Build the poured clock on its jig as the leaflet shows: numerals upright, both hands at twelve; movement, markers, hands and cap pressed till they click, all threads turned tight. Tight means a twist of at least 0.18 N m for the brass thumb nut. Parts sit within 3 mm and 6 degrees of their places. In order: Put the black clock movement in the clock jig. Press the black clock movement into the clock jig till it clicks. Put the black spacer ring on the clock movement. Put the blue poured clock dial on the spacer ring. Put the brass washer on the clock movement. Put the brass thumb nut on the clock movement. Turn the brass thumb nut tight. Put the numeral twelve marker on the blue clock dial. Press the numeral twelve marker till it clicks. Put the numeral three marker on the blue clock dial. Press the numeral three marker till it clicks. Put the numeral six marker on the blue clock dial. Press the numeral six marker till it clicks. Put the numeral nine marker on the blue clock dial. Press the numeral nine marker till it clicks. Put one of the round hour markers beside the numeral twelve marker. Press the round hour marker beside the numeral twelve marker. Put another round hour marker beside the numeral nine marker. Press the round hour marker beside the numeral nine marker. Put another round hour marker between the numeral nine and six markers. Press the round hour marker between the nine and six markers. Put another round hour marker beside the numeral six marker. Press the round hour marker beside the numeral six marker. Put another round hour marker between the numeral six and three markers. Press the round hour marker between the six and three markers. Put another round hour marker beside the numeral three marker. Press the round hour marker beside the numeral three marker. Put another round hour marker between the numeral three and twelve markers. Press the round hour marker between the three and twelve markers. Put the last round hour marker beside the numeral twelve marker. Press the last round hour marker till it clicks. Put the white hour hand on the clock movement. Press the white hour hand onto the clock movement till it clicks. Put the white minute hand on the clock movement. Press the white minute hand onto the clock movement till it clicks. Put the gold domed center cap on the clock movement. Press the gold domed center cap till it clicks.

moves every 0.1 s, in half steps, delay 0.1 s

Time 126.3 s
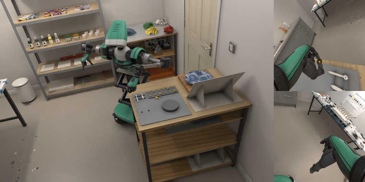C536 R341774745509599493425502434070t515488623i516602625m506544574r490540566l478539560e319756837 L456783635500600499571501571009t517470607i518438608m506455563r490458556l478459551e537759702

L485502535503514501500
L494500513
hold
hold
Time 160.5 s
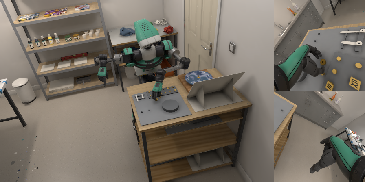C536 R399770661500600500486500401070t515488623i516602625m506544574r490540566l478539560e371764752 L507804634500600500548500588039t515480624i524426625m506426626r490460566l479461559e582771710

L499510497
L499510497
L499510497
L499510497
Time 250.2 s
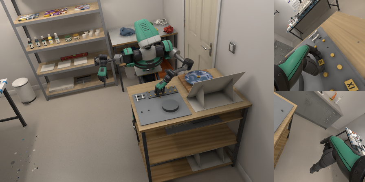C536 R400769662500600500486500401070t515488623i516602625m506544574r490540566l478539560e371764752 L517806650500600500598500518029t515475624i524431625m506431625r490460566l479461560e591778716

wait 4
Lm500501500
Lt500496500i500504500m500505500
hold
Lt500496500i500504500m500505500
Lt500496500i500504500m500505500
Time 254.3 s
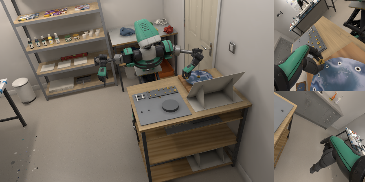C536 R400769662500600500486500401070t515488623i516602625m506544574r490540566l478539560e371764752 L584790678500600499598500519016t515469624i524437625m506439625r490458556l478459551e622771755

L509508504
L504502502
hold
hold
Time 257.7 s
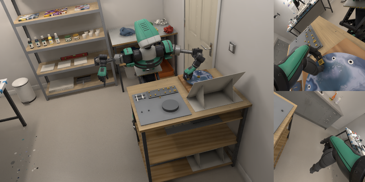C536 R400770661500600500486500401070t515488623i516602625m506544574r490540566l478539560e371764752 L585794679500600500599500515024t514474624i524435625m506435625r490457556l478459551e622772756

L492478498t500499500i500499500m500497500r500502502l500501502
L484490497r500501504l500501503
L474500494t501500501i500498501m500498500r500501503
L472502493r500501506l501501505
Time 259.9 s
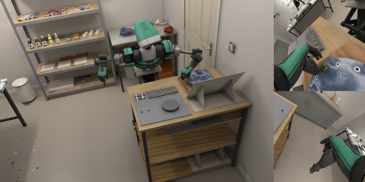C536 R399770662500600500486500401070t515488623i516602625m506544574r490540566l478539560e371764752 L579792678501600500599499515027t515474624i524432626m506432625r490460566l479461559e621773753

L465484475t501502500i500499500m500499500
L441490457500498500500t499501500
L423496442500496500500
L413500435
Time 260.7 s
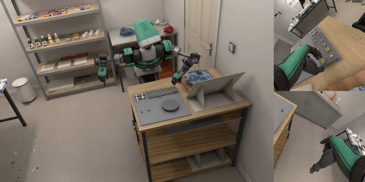C536 R399769661500600500486500401070t515488623i516602625m506544574r490540566l478539560e371764752 L555793660500600501599500517029t515476625i524431626m506431625r490460566l479461559e610774732

L491542491
L500526500
hold
L500502500
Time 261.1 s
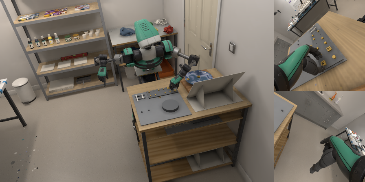C536 R400770661500600500486500401070t515488623i516602625m506544574r490540566l478539560e371764752 L551802657500600500598500518029t515476625i524431626m506431625r490460566l479461559e608777730

hold
hold
hold
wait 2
L500504500
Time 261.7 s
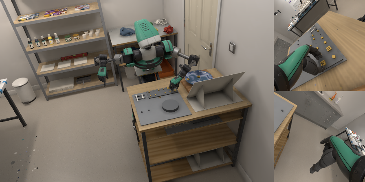C536 R400770661500600500486500401070t515488623i516602625m506544574r490540566l478539560e371764752 L551802657500600500598500518029t515476625i524431626m506431625r490460566l479461559e608778730

L498510499
L498512499
L498512499500498500500
L498510499
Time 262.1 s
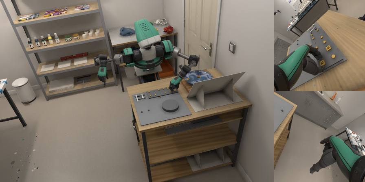C536 R400770661500600500486500401070t515488623i516602625m506544574r490540566l478539560e371764752 L551804657500600500598500518029t515476625i524431626m506431625r490460566l479461559e608778731

L497510501
L497510501
L500508500
L500508500
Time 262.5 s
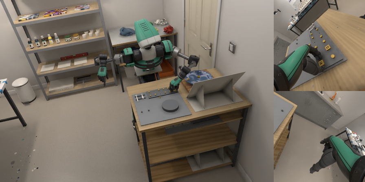C536 R400770661500600500486500401070t515488623i516602625m506544574r490540566l478539560e371764752 L550806657500600500598500519029t515476625i524431626m506431625r490460566l479461559e608779731

L500500500
hold
Lt500499499
hold
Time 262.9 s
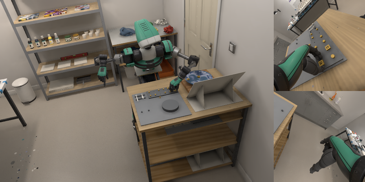C536 R400770661500600500486500401070t515488623i516602625m506544574r490540566l478539560e371764752 L550806657500600500598500519029t515476625i524432626m506431625r490460566l479461559e608779731

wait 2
Lt500499501i500504500m500503500
Lt500497501i500506500m500505500
Lt500496500i500506500m500505500
Li500506500m500505500
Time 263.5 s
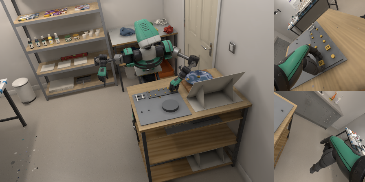C536 R400770661500600500486500401070t515488623i516602625m506544574r490540566l478539560e371764752 L550806657500600500598500519025t515474625i524435626m506434625r490460566l479461559e608779731

Lt500499500i500506500m500505500
Li500507500m500505500
L500500500i500502499m500505500
Lt500494499i499503499m500501499
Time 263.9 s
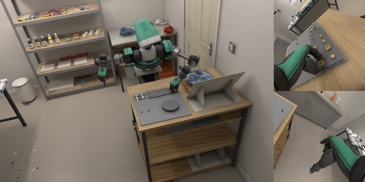C536 R399770661500600500486500401070t515488623i516602625m506544574r490540566l478539560e371764752 L550806657500600500598500519019t515474625i524441626m506440626r490460566l479461559e608779731

Lt501488497i499504498m500502498r500500498l500500499
Lt502484496i499507498m500504498r500500497l501500497
Lt502484496m500506498
Lt502486496i498508497m500506497r500500497l501499497
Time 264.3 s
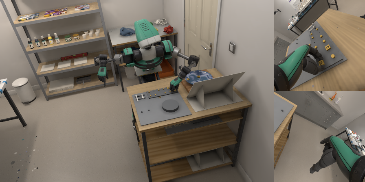C536 R400770661500600500486500401070t515488623i516602625m506544574r490540566l478539560e371764752 L550806657500600500598500519016t515472625i524441626m506440625r490460564l479461558e608779731

Li498508497r500500497
Lr500500497l500500498
Lr500500497l500500498
L500498500
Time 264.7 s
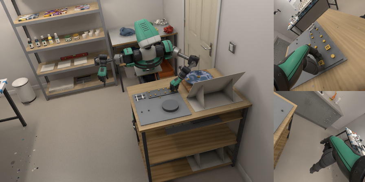C536 R400770661500600500486500401070t515488623i516602625m506544574r490540566l478539560e371764752 L550806657500600500598500519016t515472624i524441626m507440625r491460561l479460555e608779731

L500492500r500499497l500499498
L500482500
L500466500
L501452503r499499499l500499499
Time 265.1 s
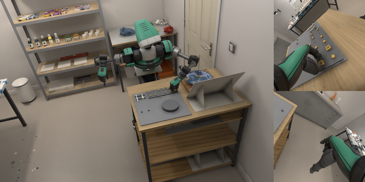C536 R400770661500600500486500401070t515488623i516602625m506544574r490540566l478539560e371764752 L550805657500600500598500519016t515472624i524441626m507440625r491459558l479459552e608779731

L510436511
L522426524
L547442546r500499499l500500499
L569470565
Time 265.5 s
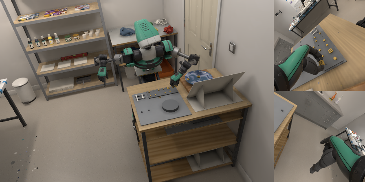C536 R399770661500600500486500401070t515488623i516602625m506544574r490540566l478539560e371764752 L553791660500600500598500519016t515472624i524441626m507440625r490458557l478458551e611774733

L581492578e551492584
L580498580
L580500580
L580500580
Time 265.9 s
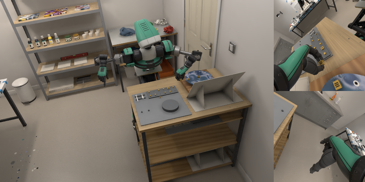C536 R400769661500600500486500401070t515488623i516602625m506544574r490540566l478539560e371764752 L570788675500600499598500519016t515472624i524441626m507440625r490458556l478458551e621772751

L581500578
L581500578
L581500578
L580500580502500501500
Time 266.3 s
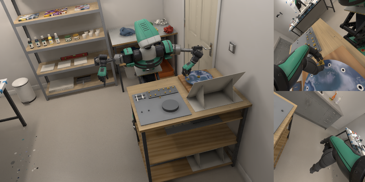C536 R400770661500600500486500401070t515488623i516602625m506544574r490540566l478539560e371764752 L585788689500600499598500519016t515472624i524441626m507440625r490458556l478458551e625769767

L577502576
L571504569
L553510552
L533516533
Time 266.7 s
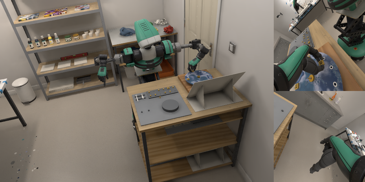C536 R400769662500600500486500401070t515488623i516602625m506544574r490540566l478539560e371764752 L602789706500600499598500519016t515472624i524441626m507440625r490458556l478458551e625758789

L516514514
L506506505
hold
hold
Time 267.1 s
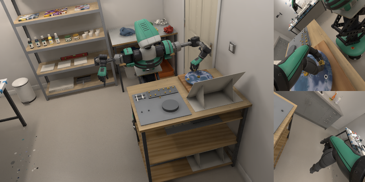C536 R400770661500600500486500401070t515488623i516602625m506544574r490540566l478539560e371764752 L606791709500600500598500519016t515472624i524441626m507440625r490458556l478458551e624757791

L500500500
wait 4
L497500501500498500500
L495502502500494500500
L493504501500492500500
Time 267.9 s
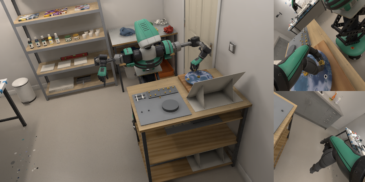C536 R400770661500600500486500401070t515488623i516602625m506544574r490540566l478539560e371764752 L605791709500600500598500520016t515472624i524441626m507440625r490458556l478458551e624757791

L492504503500492500500
L495502502500494500500
L497500501
L498502499
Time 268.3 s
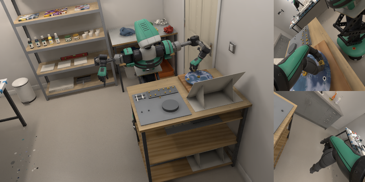C536 R400770661500600500486500401070t515488623i516602625m506544574r490540566l478539560e371764752 L604792709500600500597500525016t515472624i524441626m507440625r490458556l478458551e623755793

L500506500
L500508500
L500508500
L500510500
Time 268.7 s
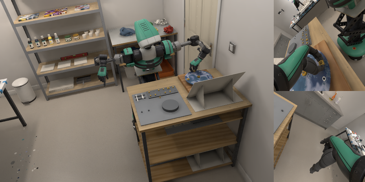C536 R400770661500600500486500401070t515488623i516602625m506544574r490540566l478539560e371764752 L604793709500600500597500525016t515472624i524441626m507440625r490458556l478458551e623755793

L500510500
L500508500
hold
L500500500
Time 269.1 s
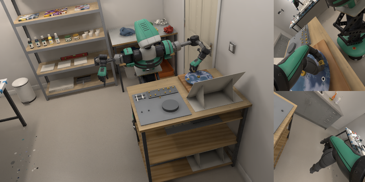C536 R399770662500600500486500401070t515488623i516602625m506544574r490540566l478539560e371764752 L604795709500600500597500525016t515472624i524441626m507440625r490458556l478458551e623755794

hold
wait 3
Lt502485496i499507498m499505499r500499500
hold
hold
